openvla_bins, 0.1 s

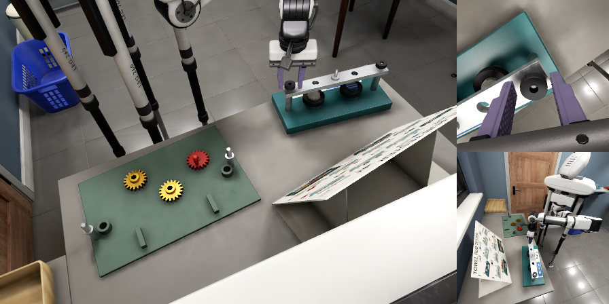R 165 -183 894, 9 59 80, -99 -1 12, 39. Camera 1580, -10 -59 -80

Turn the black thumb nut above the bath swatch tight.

128 128 128 124 101 92 90
